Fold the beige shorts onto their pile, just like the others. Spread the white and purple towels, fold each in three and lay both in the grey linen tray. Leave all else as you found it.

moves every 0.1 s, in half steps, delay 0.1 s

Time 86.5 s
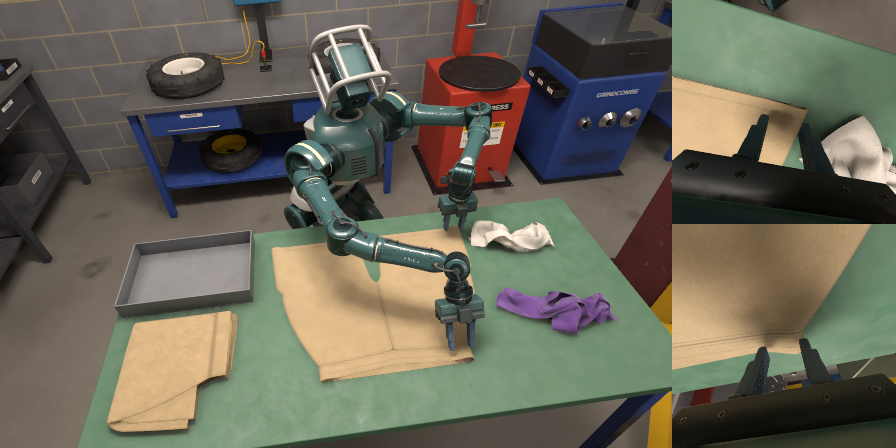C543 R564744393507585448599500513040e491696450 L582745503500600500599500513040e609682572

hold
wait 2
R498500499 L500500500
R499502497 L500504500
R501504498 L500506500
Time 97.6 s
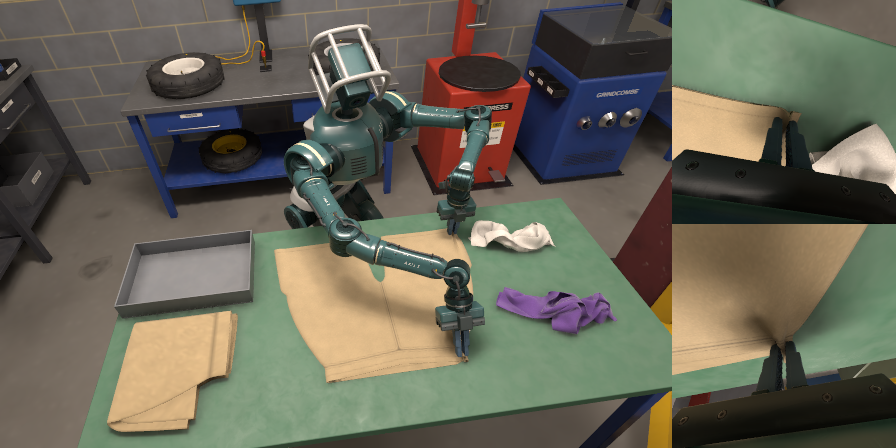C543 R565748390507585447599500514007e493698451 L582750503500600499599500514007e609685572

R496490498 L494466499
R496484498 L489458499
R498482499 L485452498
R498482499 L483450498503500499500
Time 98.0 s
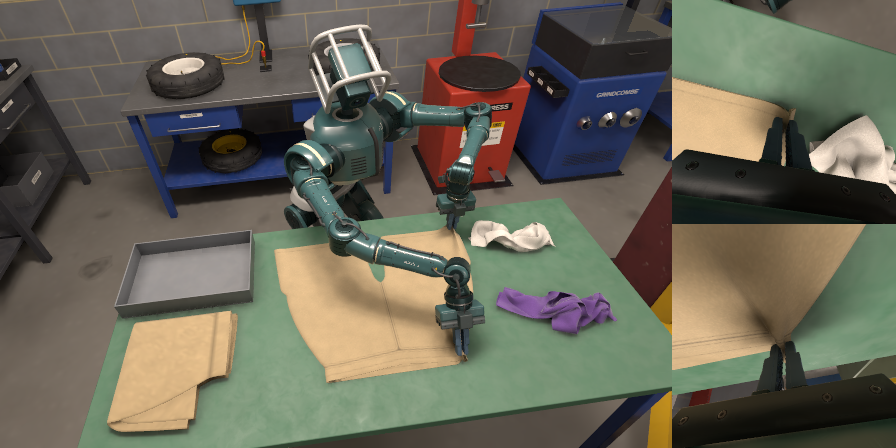C543 R564745390507585448599500514006e492697451 L580742503500600500599500514007e609682572

R496482500 L481452497
R496482500501502498500 L477450496
R496482500502502496500 L475450495
R496484498502500496500 L471450495
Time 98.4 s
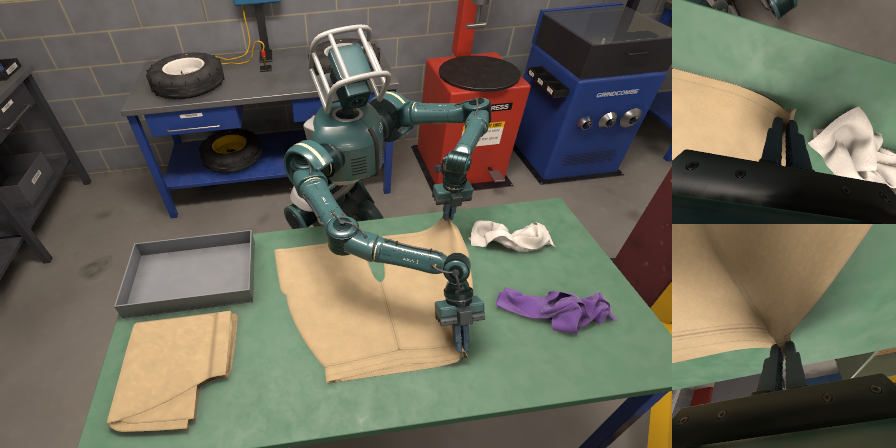C543 R563742390507585448599500513006e491695450 L576732502500600501599500513007e606677570

R496486498502500496500 L464454494
R497488501502500496500 L463454493
R495488502502500496500 L460456494
R494488499502500496500 L459458491e474468481
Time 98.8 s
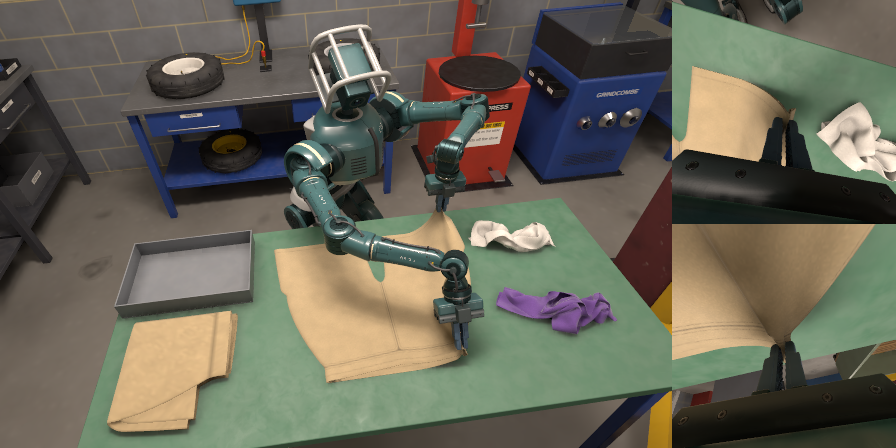C543 R563738390510586449599497513006e489694450 L568720500500600501599500514007e603671567

R494490499502500496500 L456462492
R496492500502498496500 L456464492
R496492500502500496500 L458470493
R496492500500500496500 L460474494
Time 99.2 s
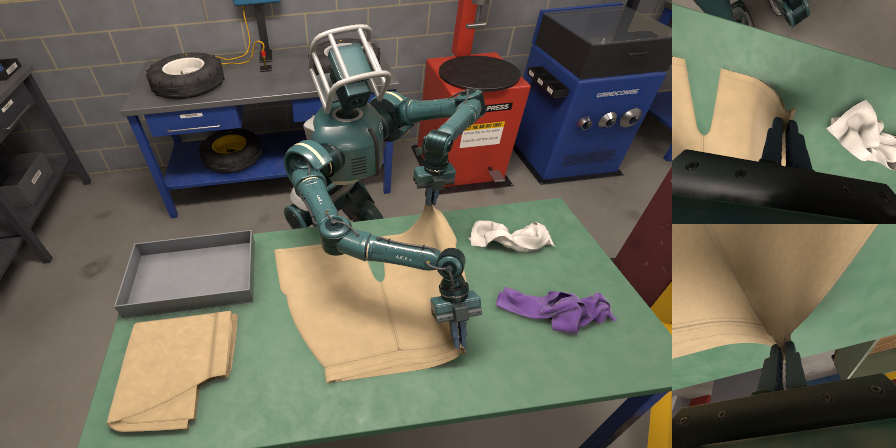C543 R561736390512586451599494513006e487693449 L559713499500600501599500514007e597665563

R496496500 L464478494
R496498500501500498500 L469482494
L481490497
hold
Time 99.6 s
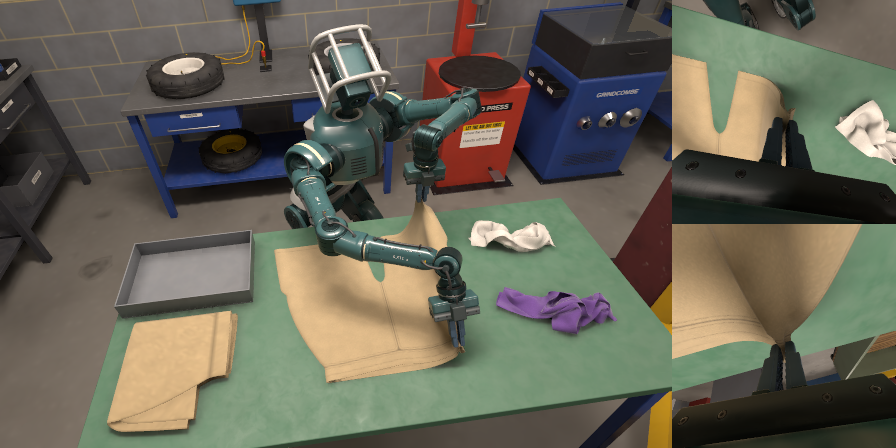C543 R560735390514586451599492513006e484693448 L551708497500600501599500514007e592662559

hold
hold
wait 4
B499499500
B496496500
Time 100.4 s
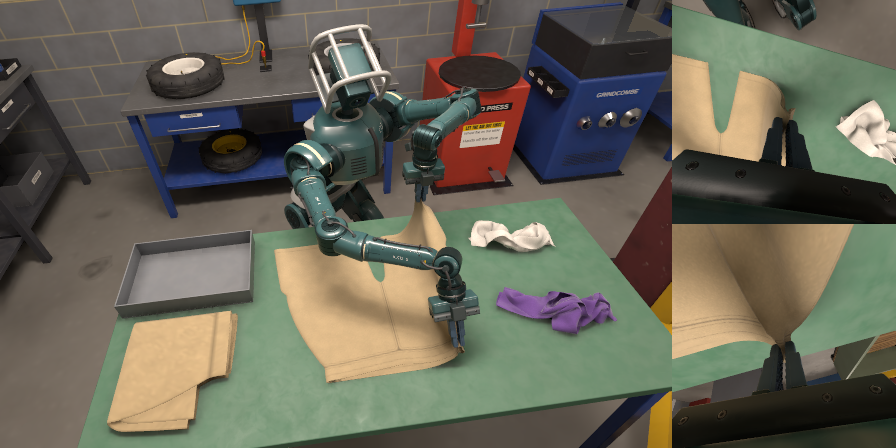C543 R560735390514586451599492513006e484693448 L551707497500600501599500514007e592662559

B492490500
R498498499 B488485500
B484481500
B480477500
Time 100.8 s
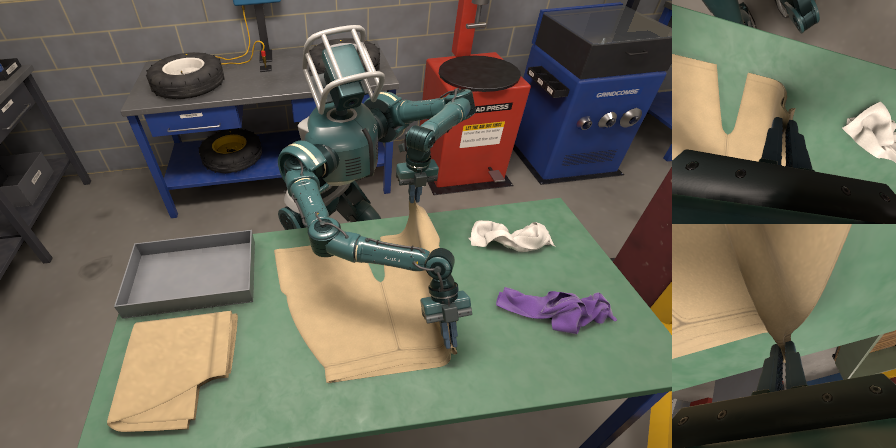C543 R554735389514586451599492513006e479693447 L545707496500600501599500514007e587662558

B477473500
L498498499 B475469500
B473467500
B471465500
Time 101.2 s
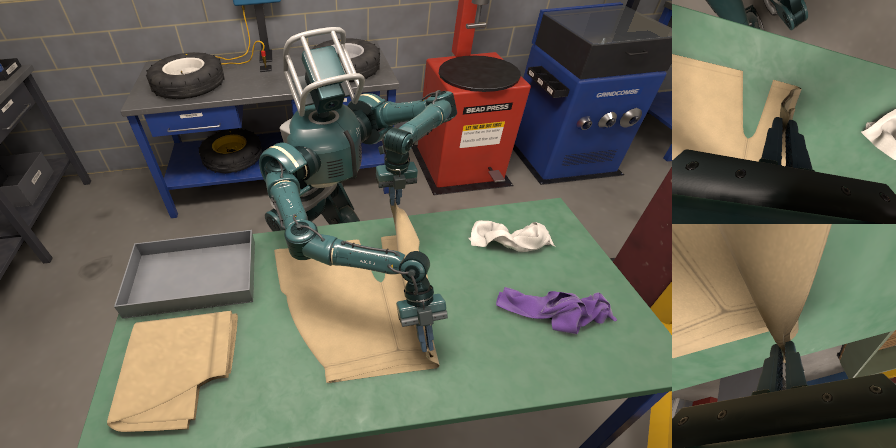C543 R538735387514586451599492513006e465693446 L529707494500600501599500514007e572662556

B470464500
B469464500
B470464500
B470465500
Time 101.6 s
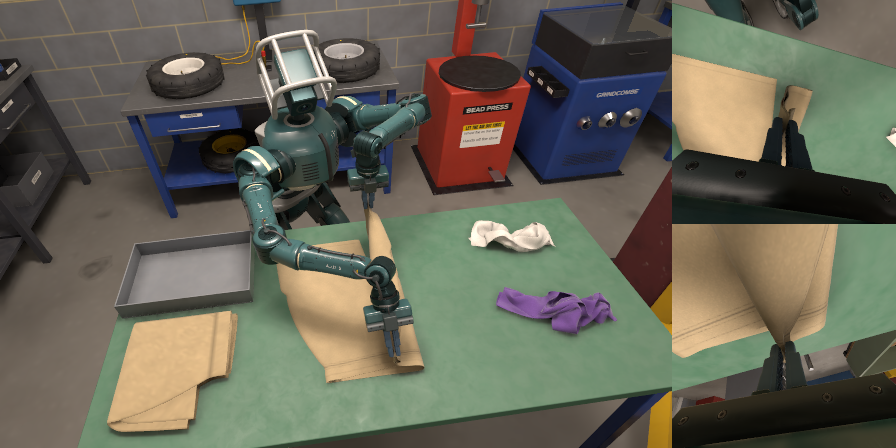C543 R518735385514586451599492513006e444693443 L508707492500600501599500514007e552662553

B472466500
B474468500
B476471500
B479475500
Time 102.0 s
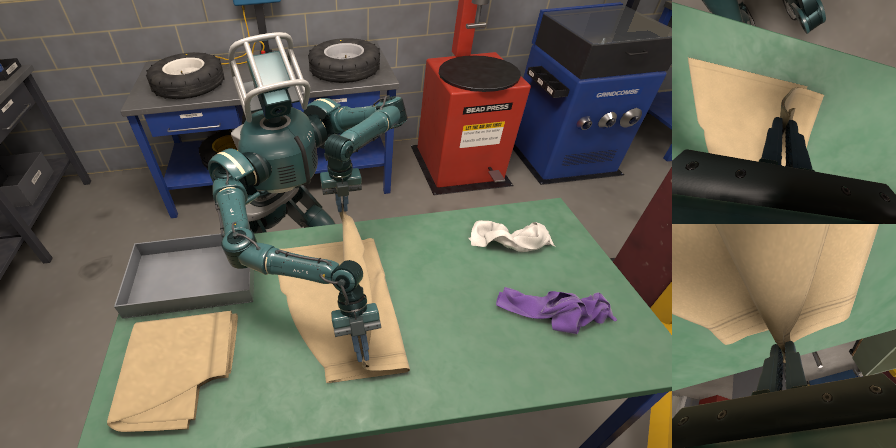C543 R499735382514586451599492513006e425693440 L489707489500600501599500514007e532662551

B482479500
B486483500
B490488500
B494493500
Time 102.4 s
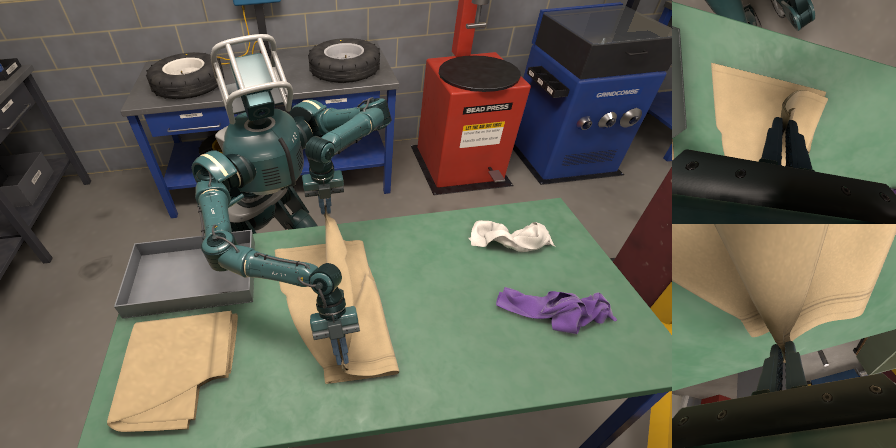C543 R488735381514586451599492513006e412693439 L479707488500600501599500514007e520662549

hold
hold
hold
hold
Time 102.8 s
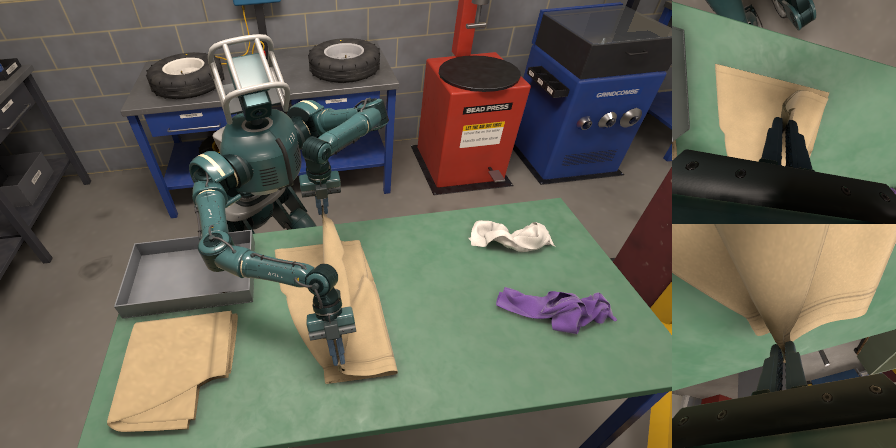C543 R486735381514586451599492513006e410693439 L477707488500600501599500514007e518662549

hold
hold
R500500500499500497500 L489504499501500498500
R498500499501500494500 L476510498500500496500
R496502500502500492500 L470514497499500493500
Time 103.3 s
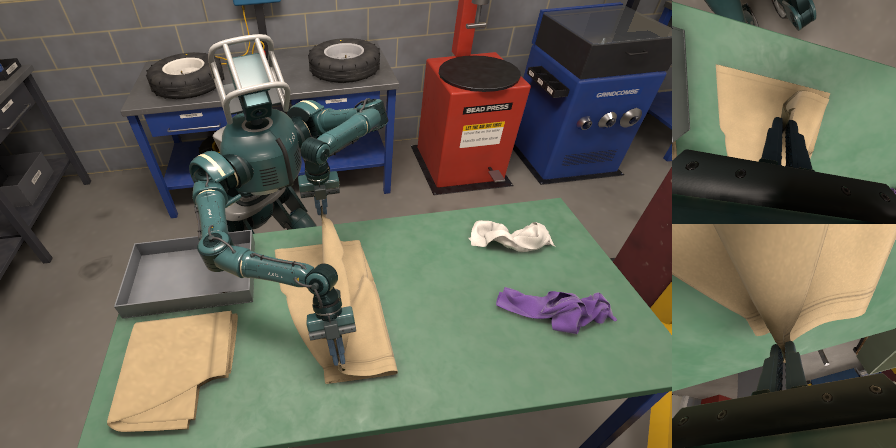C543 R486735381514586451599491513006e410693438 L476708488501600501599499514007e517662548

R497504501502500492500 L465516497501500494500
R497504501502500492500 L463518498501500494500
R496504498501500489500 L461522497499500493500
R496504500502500488500 L460524498500500491500
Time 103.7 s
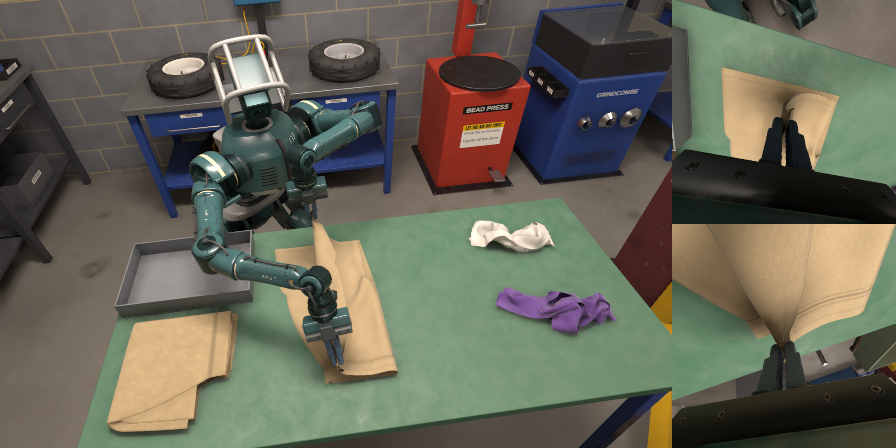C543 R485736381520586453598484513006e406694437 L467712487506600501599493514007e512661544

R494504499502500488500 L460528498500500491500
R496504500502498488500 L461530497500500491500
R496506500502498488500 L461532497502500492500
R496508498502500488500 L463534498501500494500
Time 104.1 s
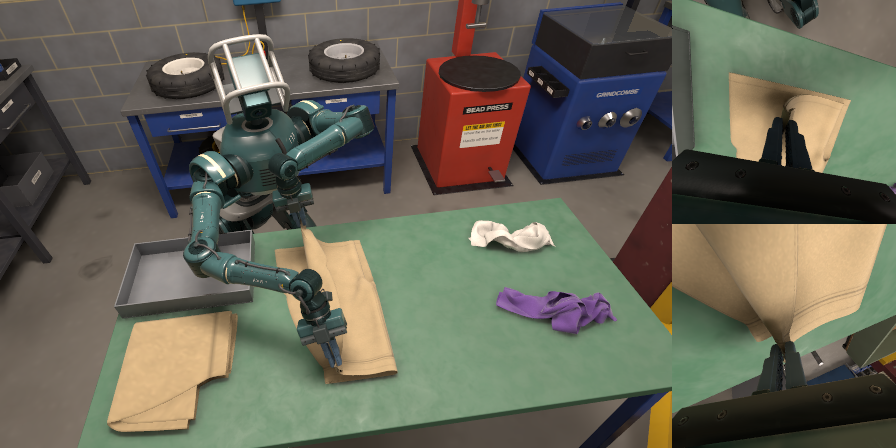C543 R484737381529584455596474513006e401696436 L459718486513599502598486514007e505662539

R496508498502500488500 L464536499501500494500
R494508499502500488500 L466538500
R494506499502500488500 L467538498
R496506500502500488500 L470540500
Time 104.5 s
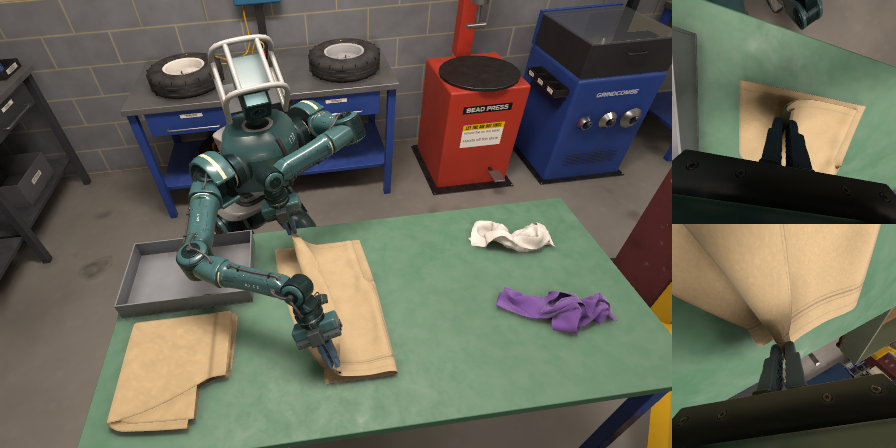C543 R483739381537582456593465513006e395699436 L451726486517599503598483514007e498664534

R496508500502500488500 L472542501
R494508499502500488500 L473542499
R496508500503498490500 L476540498
R496508500502500492500 L479538500
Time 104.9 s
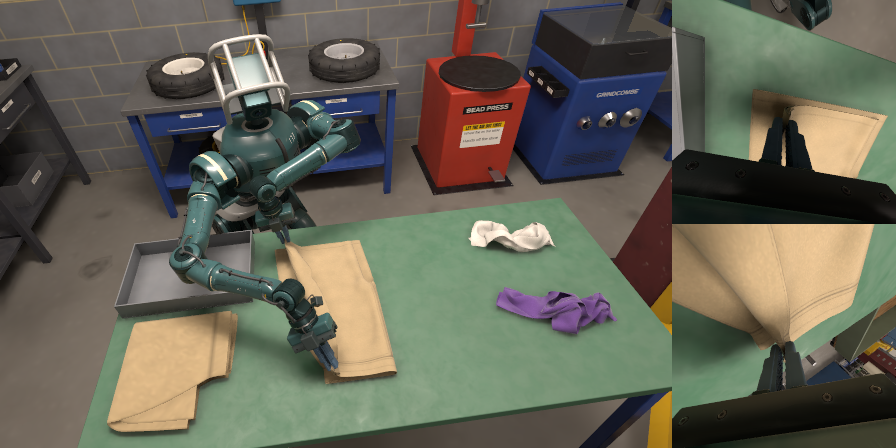C543 R482740381544579458589457512006e390701436 L445735486517598503598483514007e494668530

R496506500500500491500 L484536500
R496506498500500491500 L486532501e486508492
R496506498501500494500 L488526500
R500504500502500496500 L493514501
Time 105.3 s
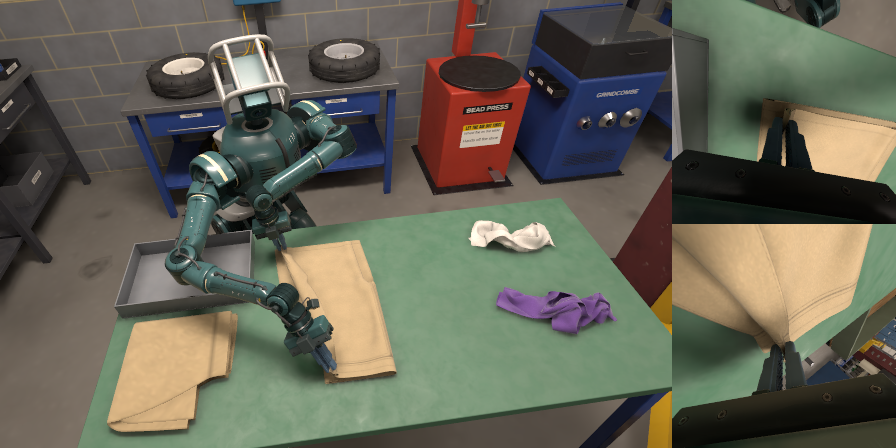C543 R481742381549577459586451512006e387702436 L442743486517598503598483514007e491672527

hold
hold
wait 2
R498500499500500500510 L500500500500500500509
hold
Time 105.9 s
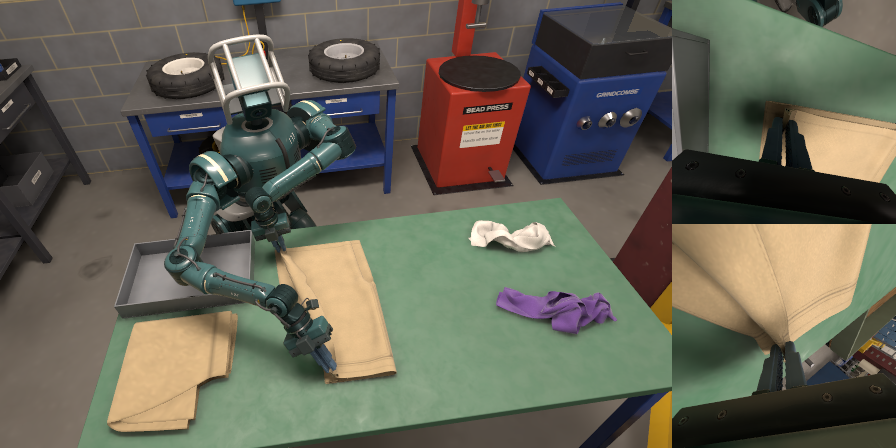C543 R481742381550577460586450512006e386703436 L441744486517599503598483514007e490672527

hold
hold
R502500501500500500510 L500500500500500500510
hold
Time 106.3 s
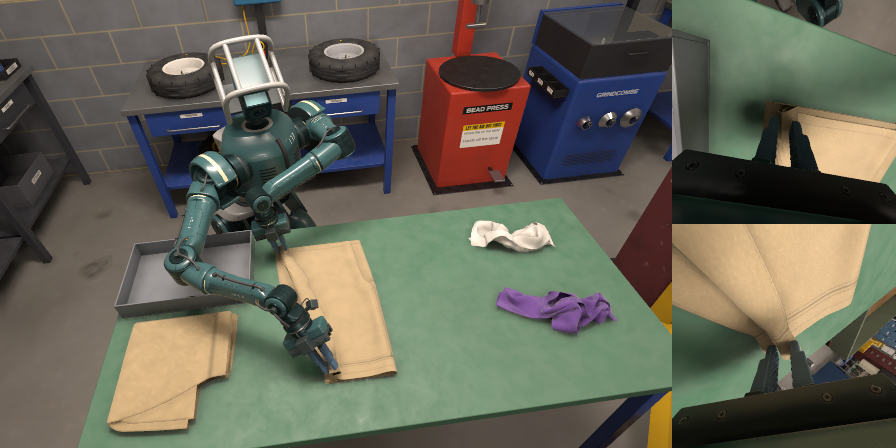C543 R481742381550577460586450512016e386703436 L441744486517599503598483514016e490672527

hold
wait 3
R496500498 L496500500
R490500497 L488500500498500504500
R483498498 L482498499498500508500
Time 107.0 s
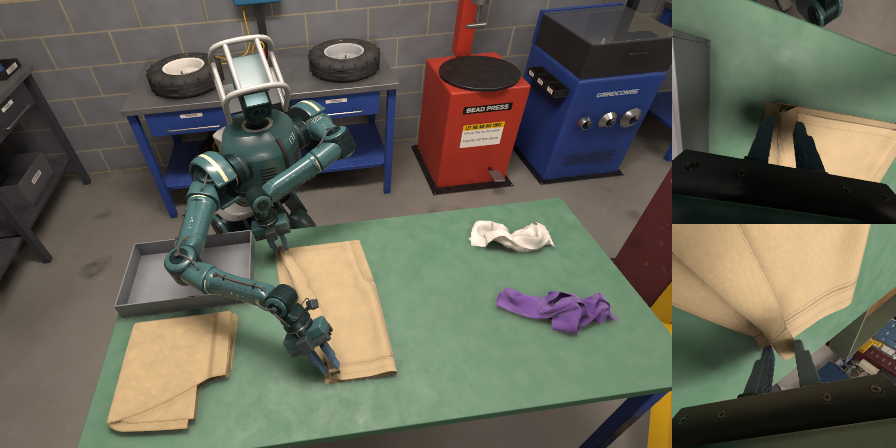C543 R481742381550577460586450512026e386703436 L441744486517599503598483514026e490672527

R480498498 L479496497500502509500e504514497
R479498497 L480496496500502509500e505518496
R477498496 L481494497499500511500
R474492497 L486488497499500511500
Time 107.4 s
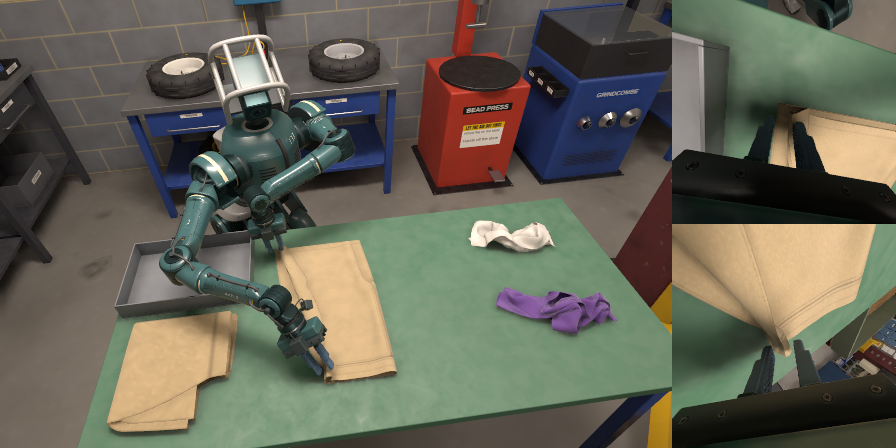C543 R477742380550577460586450512026e382703436 L436744485511599502599489513026e491675526

R473484499 L489480496499500511500
R474476497498500499500 L494472494497500510500
R479470500 L497466494498500508500
R485470503500500504500 L498464495499500506500
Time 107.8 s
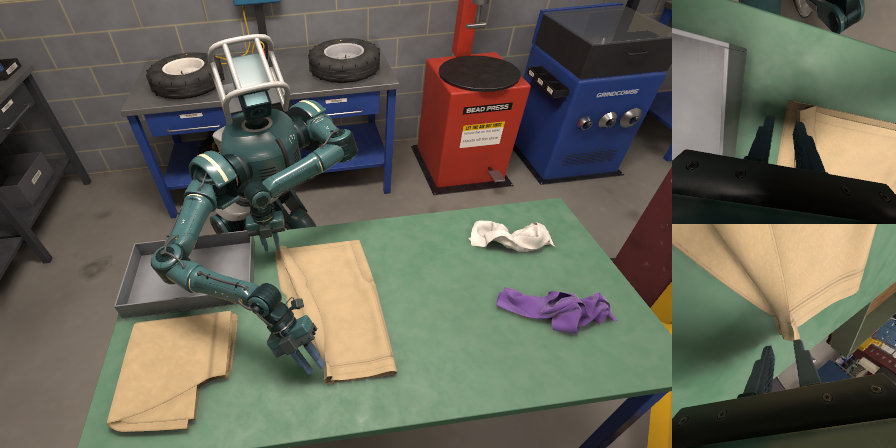C543 R472739379550577459586450512026e377701437 L434740484504600501599496513026e493675527

R492470507500500509500 L500466496
R496472507498500512500 L504470497
R496472507498500512500 L505470496
R496472507498500512500 L506472497
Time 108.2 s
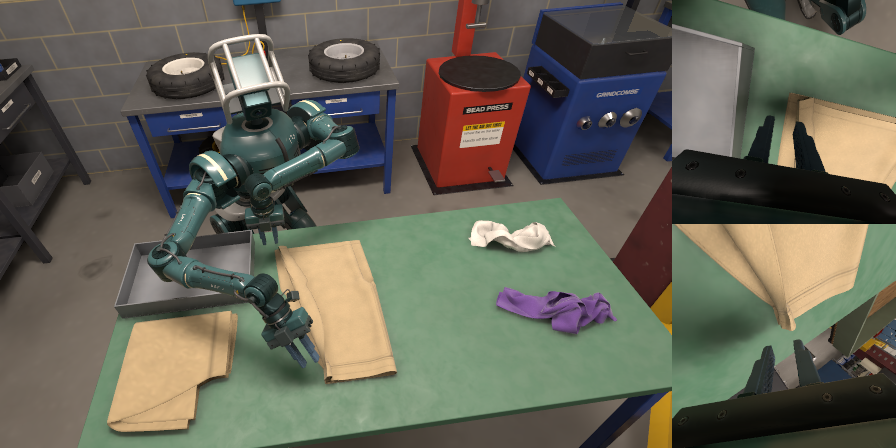C543 R469732381546579458588455512026e377699437 L434732483500600500599500513026e494672528

R496474507498502512500 L507474499
R498476508497502510500e511480497 L507476499
R499476506497500510500 L507478499
R497478505500500509500 L507480499
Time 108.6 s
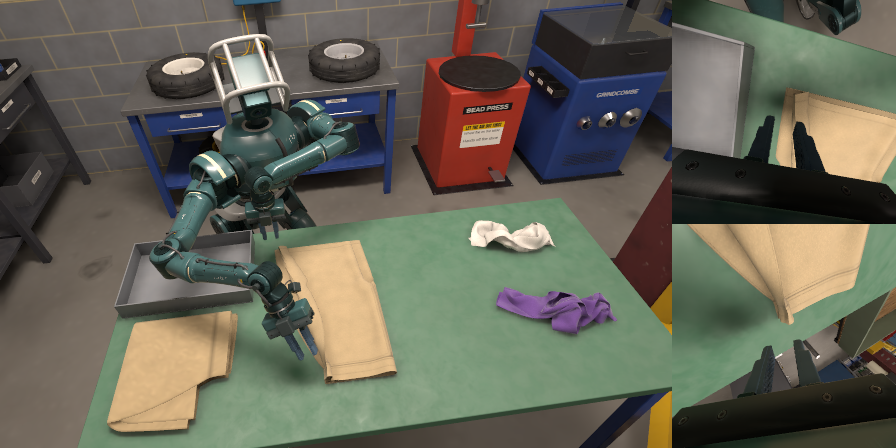C543 R468726382539581456592463513026e379695436 L435726483500600499599500513026e494670529

R499482506498500508500 L509484500
R498488504 L506490501
R499494502501500503500 L502496501
hold
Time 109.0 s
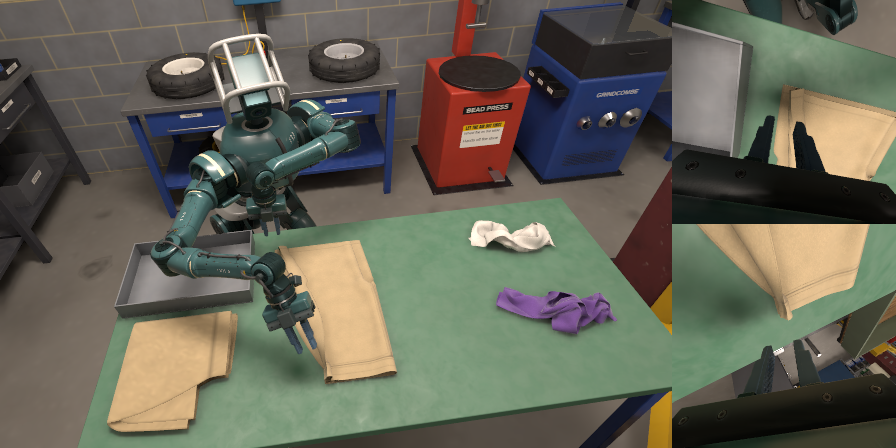C543 R468722383534583455594468513026e381693436 L437723483500600499599500513026e495668530

R501500498500500500500
hold
R503502504499496502504 L504500497500496500504
R507502508502490505500 L508500493500490500500
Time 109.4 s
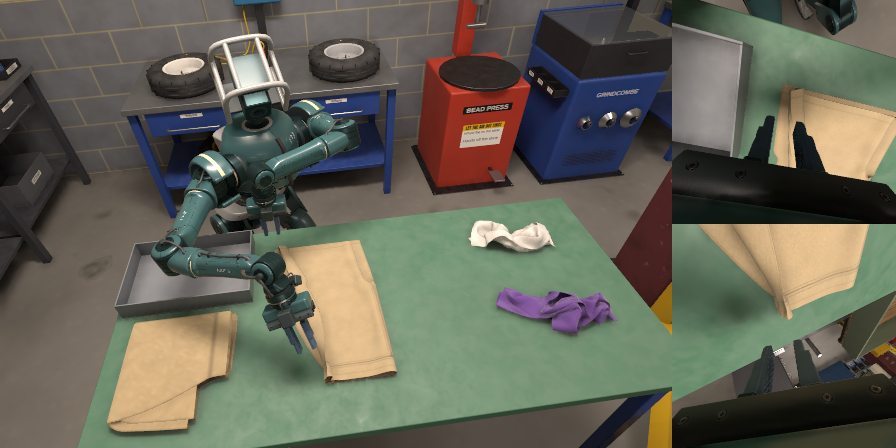C543 R468722383534583456594469513026e381693436 L437722483500600500599500513026e495668530

R512502511502486508504 L514502492500486500504
R514502512502482508500 L516502491500484500500
R515502515501480510505 L516502491500480500505
R515502515503480511500 L517502489500480500500
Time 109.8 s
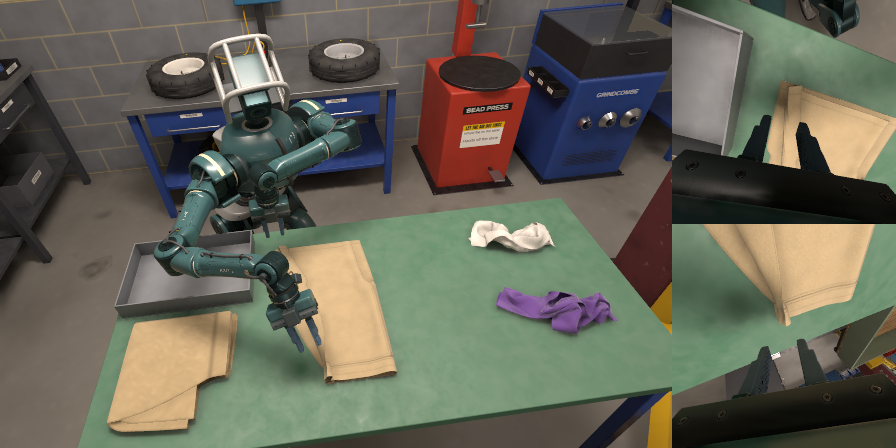C543 R470723385534585460594473522034e384693436 L440723481500600500597500522034e496668530

R515504518503478511506 L520502488500478500506
R516504516502476513500 L520504488500476500500
R517504519502474513506 L520504488500476500506
R517506519504472514500 L523504487500474500500
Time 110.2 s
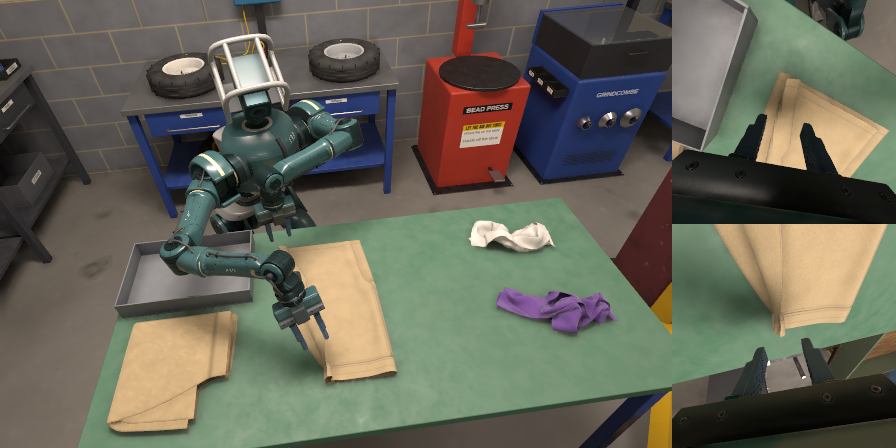C543 R473723388533588466591480535045e388692436 L443723479501600500593500537045e497668531

R519506520504472514507 L525504488500472500507
R519506520503472515500 L525506488500472500500
R516508520503470515507 L525508488500472500507
R516508520503470515500 L524508490500472500500
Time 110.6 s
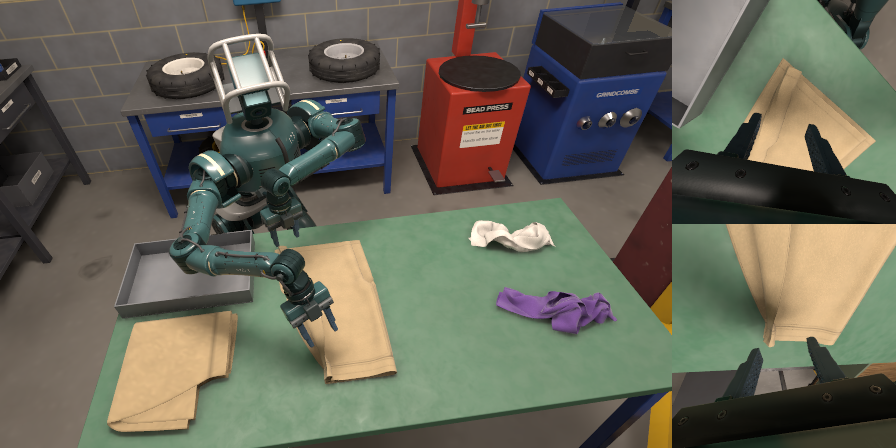C543 R477724392529592475584488553058e395691436 L448724476501600500584500555058e499668532

R516508520505470516507 L524506490499470502507
R518508521505468516500 L525506491499468502500
R517510519505468516507 L527508492500468500508
R515510518503468515500e539488508 L524510493500470500500
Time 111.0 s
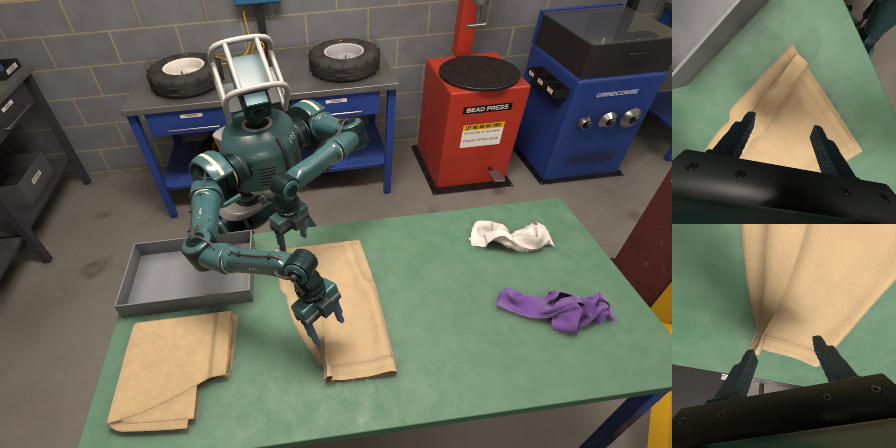C543 R480726397523596484570496571072e402690437 L453726474500600500569500572072e501669533

R515508518503466515505 L524508493501470503505
R517506519500466512500 L525508496502466505500
R519510520500466509505 L527508497501466510504e520502513
R519510520501466507500 L527508497501466510500
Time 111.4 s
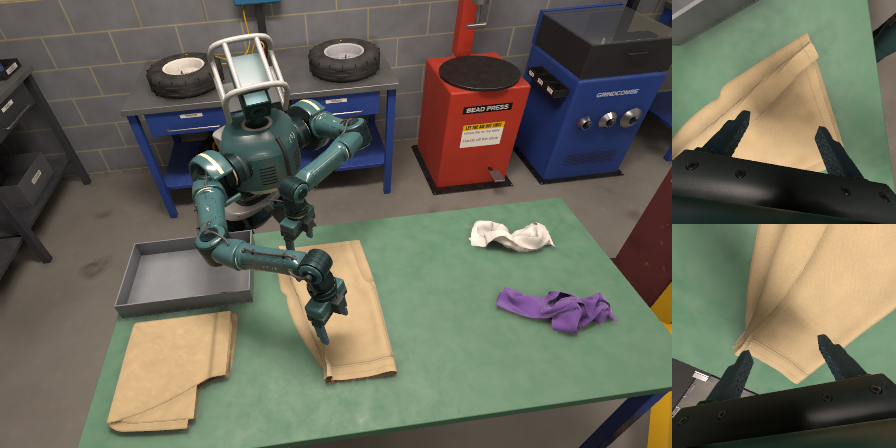C543 R485728401514599491547501588084e411689439 L460728473498600501547501588085e504670534

R518508521502466508504 L529506498501466510505
R519508520501466507500 L528508499501466510500
R517510519502468505504 L529510498501466510504
R515510518502468505500 L524510497501468510500
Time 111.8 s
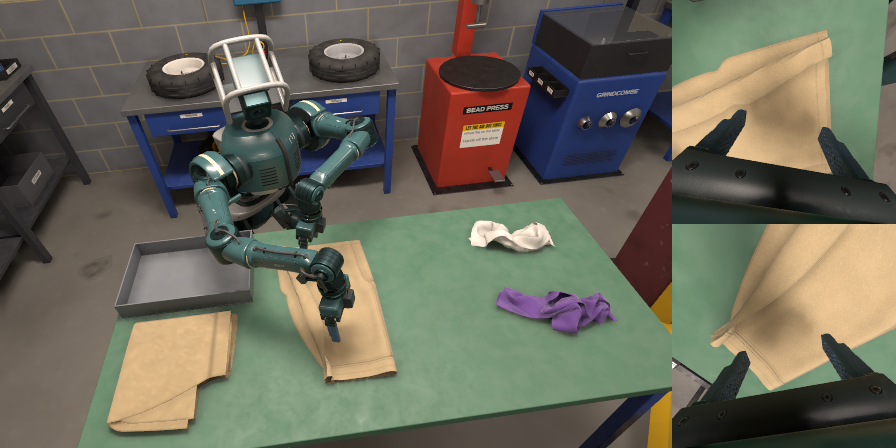C543 R489730406510599495522503597093e417689441 L466730472490599500522502597094e509671537

R515512515501468507504 L522510498501470510504
R513512514501470507500 L522512498501470510500
R511514513501472507504 L519514499500470509503
R507516508500472504500 L514514499500472509500
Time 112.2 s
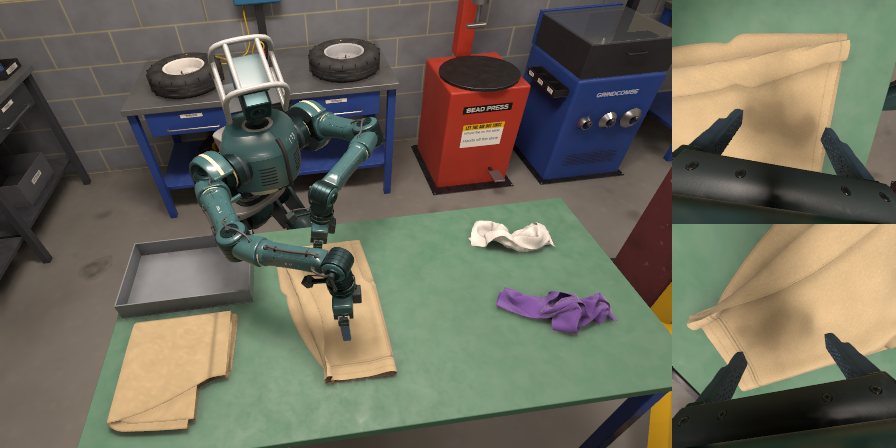C543 R492732409506600498501502600101e422690443 L471732472483599498501502600102e514673540

R505516507500472504503 L510516499501474507504
R504516505502474505500 L508516498501476507500
R503518504502480505500 L503518499501478507500
R502522501500484504500 L500524500502484505500
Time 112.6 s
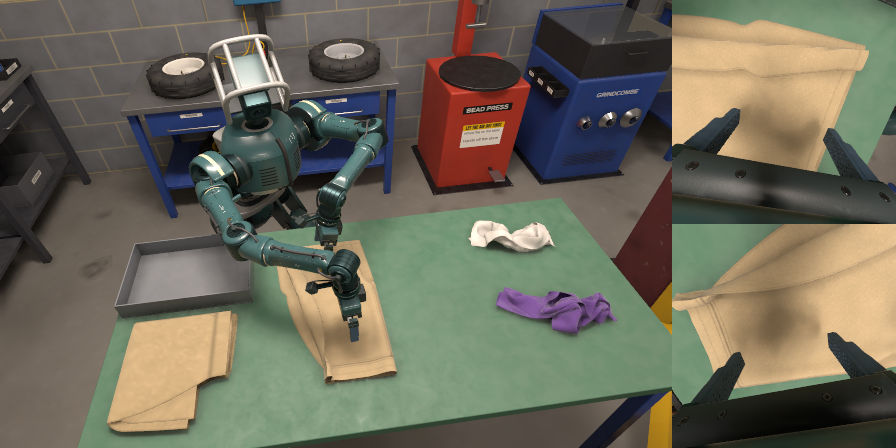C543 R493736411502600499477501597108e426691445 L474735471477597494478501597109e518676542

R500532500499490502500e503508499 L496532498501490503500
R500544500 L494544499
R500538500 L491540500
R500520500 L496520500
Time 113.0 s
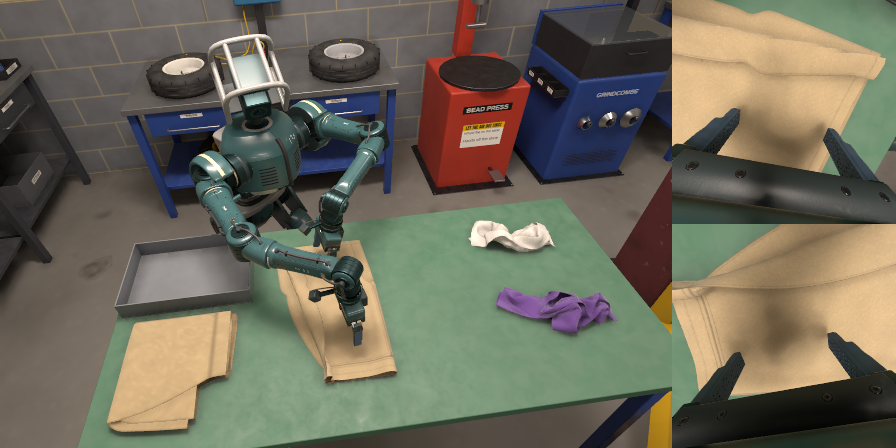C543 R493743411500600499470501595108e426693445 L473742471476597493469500595109e519679542

L500504500
hold
hold
hold
R500500500
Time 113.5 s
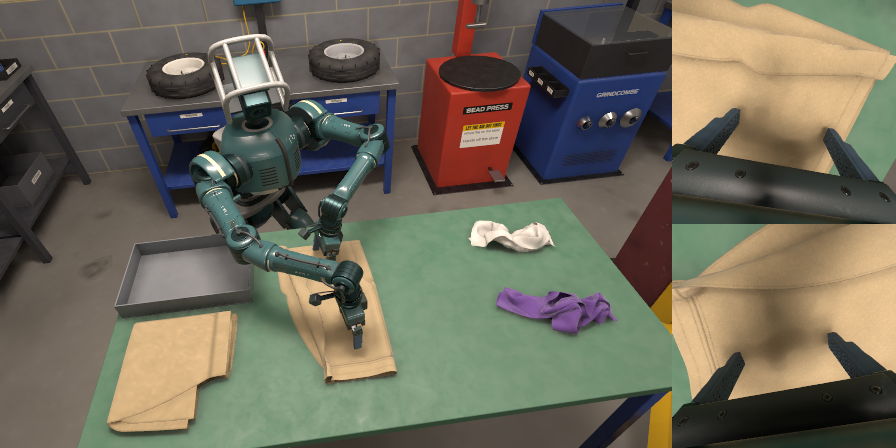C543 R493745411500600499470501595108e426695445 L473745471476597493469500595109e519680542

R500502500 L500500500
L500502500
R500502500
R500502500 L498502499
L498502499
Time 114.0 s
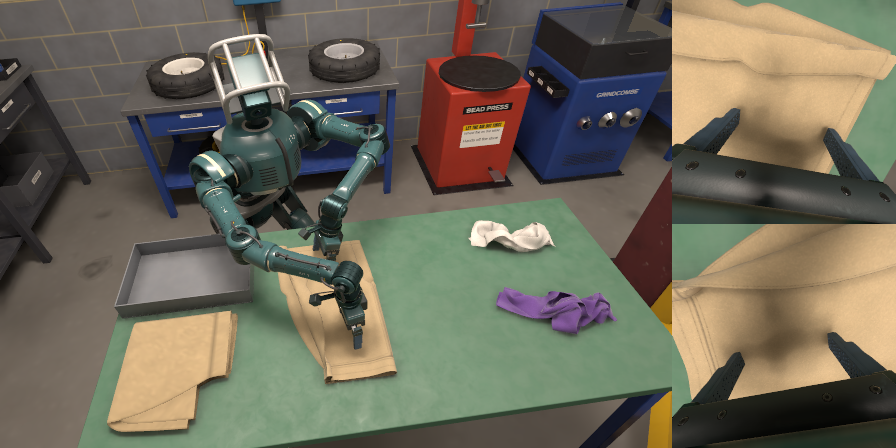C543 R493746411500600499470501595108e426695445 L473745471476597493469500595109e519681542

R500502500
R500502500 L500502500
R500502500
R500502500 L500502500
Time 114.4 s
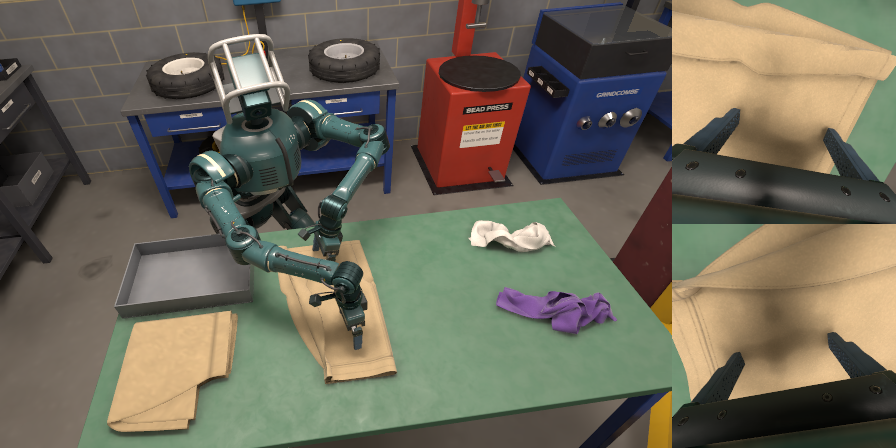C543 R493746411500600499470501595108e426695445 L472746471476597493469500595109e518681541

R500502500 L500502500
hold
hold
hold
R494502499 L492502498
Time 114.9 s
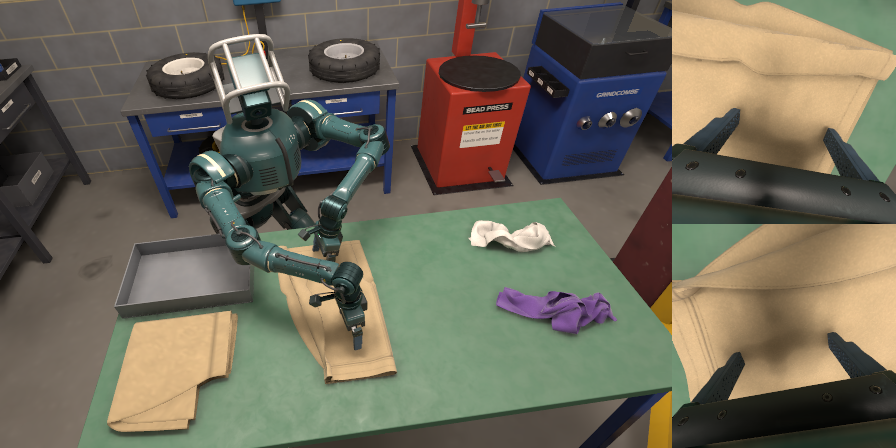C543 R493746411500600499470501595108e426695445 L472746471476597493469500595109e518681541

R487502495 L484502496
R482502492 L479502493
R481500494 L477502492499500502500
R478500495 L474504493
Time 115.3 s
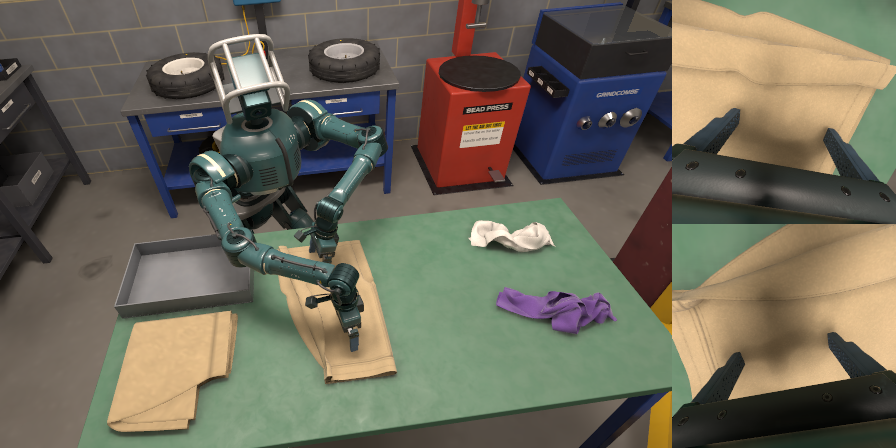C543 R490747410500600499470501595108e423696444 L469747470475597493470500595109e517681540

R476502494502498501500 L473502492
R474502493 L471500491
R473500492 L471500491
R471498491 L468500492
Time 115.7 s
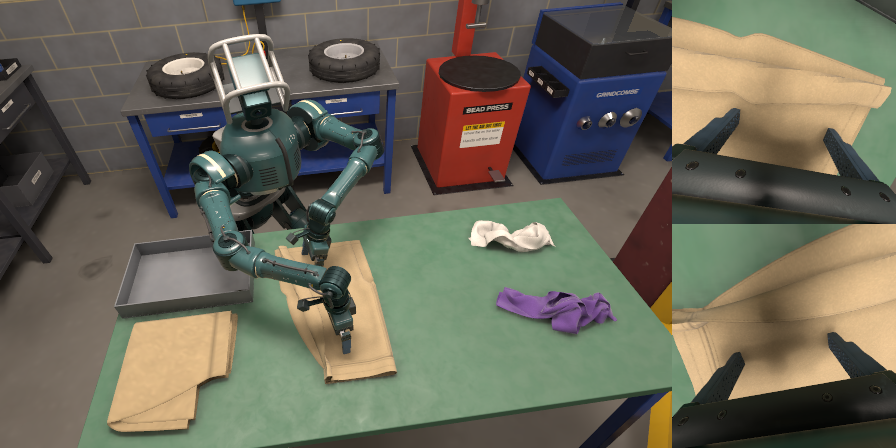C543 R485747409500600500469500595108e418696441 L463747468475596492469500595109e514682537

R472498489 L468500492
R472500489 L469500490
R471500491 L469500490
R473500492 L470500493
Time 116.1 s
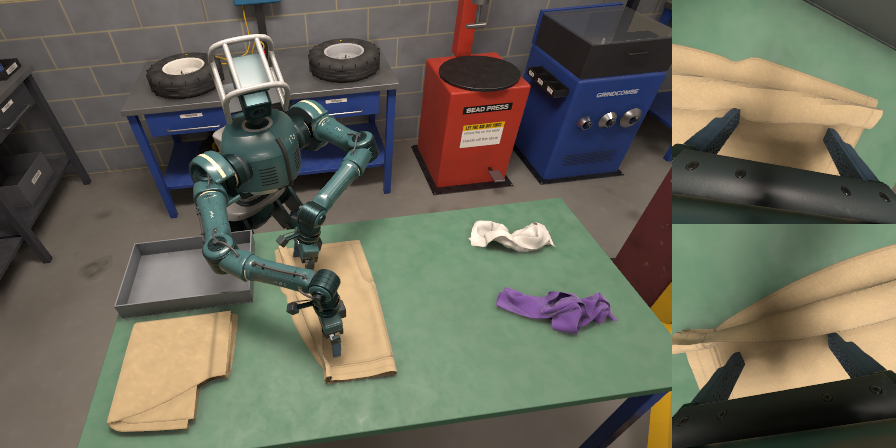C543 R479747406500600500469500595108e412697439 L456747466475596492469500595109e509682534

R474500493 L473500492
R474500493 L475500491
R477498492 L474500493
R481500494 L478498495
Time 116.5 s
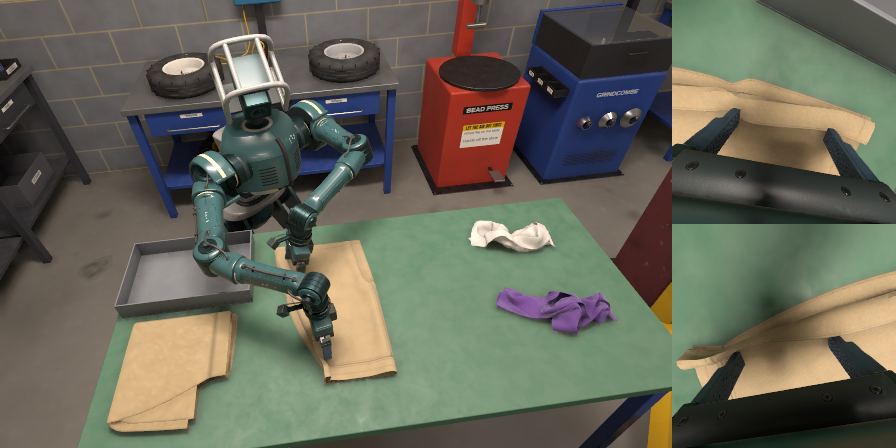C543 R474747405500600500469500595108e406697438 L451747464475597492469500595109e504682531

R482500495 L484500496
L492500498
hold
hold
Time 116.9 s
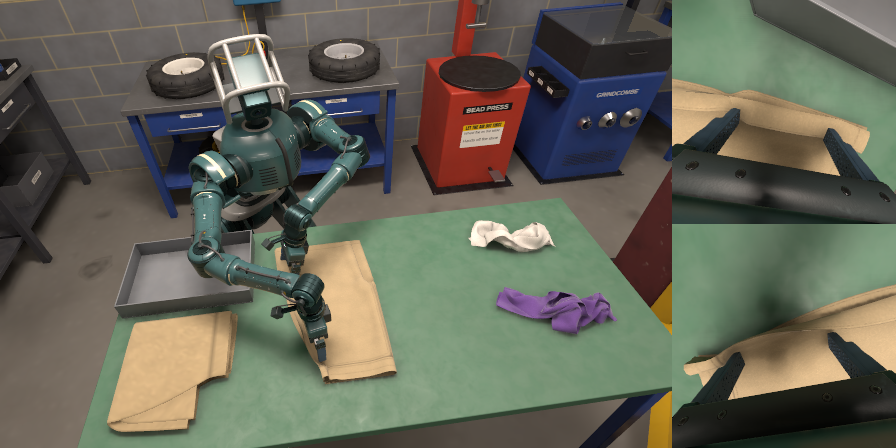C543 R470747404500600500469500595108e403697437 L447747463475597492469500595109e502682529

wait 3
R493500496 L495502497
R485500494498500499500 L491502495
R478500495 L487502495
R478500495 L486502497
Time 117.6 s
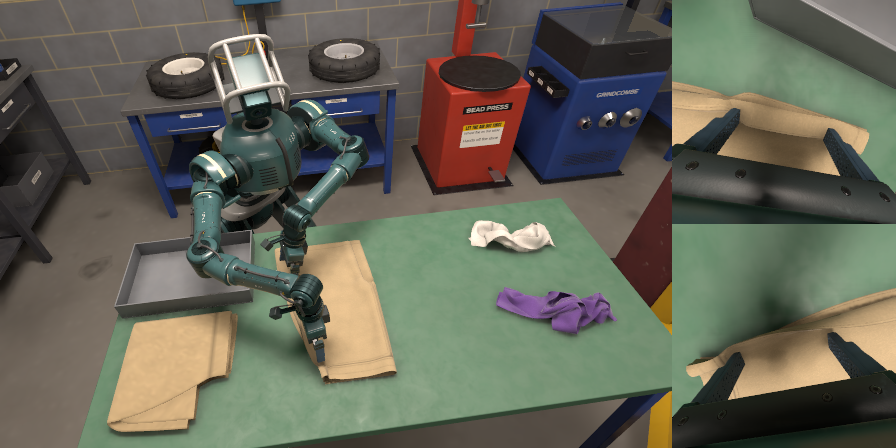C543 R469747403500600500469500595108e401697437 L446747463475596492469500595109e501683529

R476500494500502500500 L484502496
R474500493 L481502494
R471500491 L474502493499500502500
R471500491e471492498 L471502491498500504500
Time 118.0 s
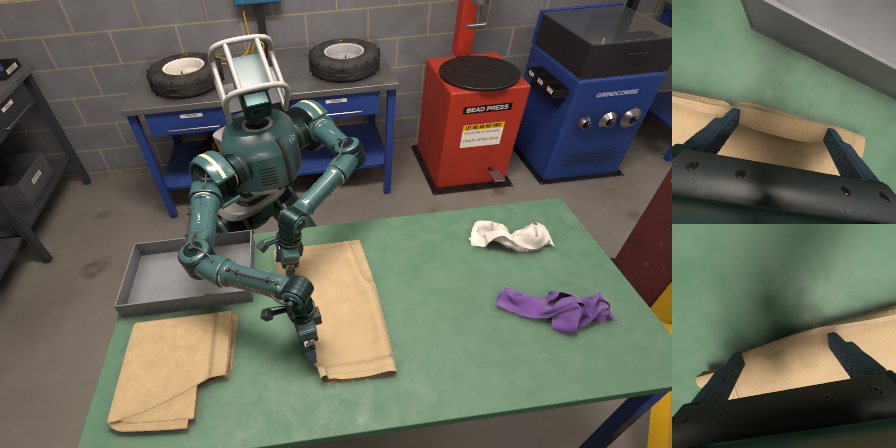C543 R463747402500600500470500595108e396698436 L443747462475597492469500595109e498683527

R469500490 L466502491497500505500
R467500489 L465502490498500508500
R465500490 L465502490498500508500
R465502490 L471502491499500506500e489522494
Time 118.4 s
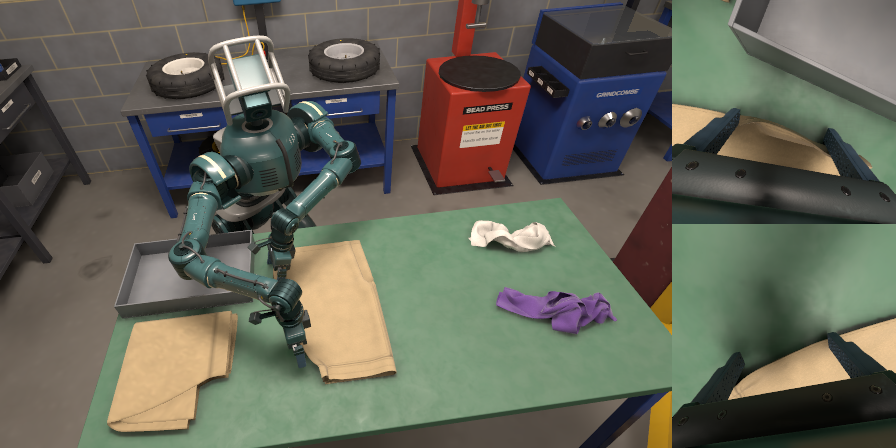C543 R457747400500600500470500595108e390697436 L435748460471595491470500595109e494685525

R468498492 L482494495497500505500e497520494
R473490492 L492486498498500504500
R476478494 L498476499
R482468495 L500466500
